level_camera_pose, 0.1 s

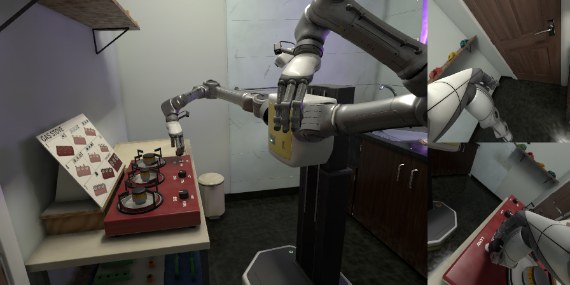R -188 404 1243, 0 100 0, 25 0 -97, 29, tips 15 27 134, 25 71 135, 7 73 136, -11 46 60. L 170 128 593, 0 100 0, 53 0 85, 104, tips 9 10 133, 25 -112 135, 6 -113 135, -11 -113 131. Base. Camera 535, -1 28 96, 100 4 0
R453601561500600500525500403029t500500500i500500500m500500500r500500500 L542532398500600500553500585104t500500500i500500500m500500500r500500500 B500500500

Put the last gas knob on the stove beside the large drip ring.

R454603558500600500527500404014t499511498i499495499m500495498r500499500
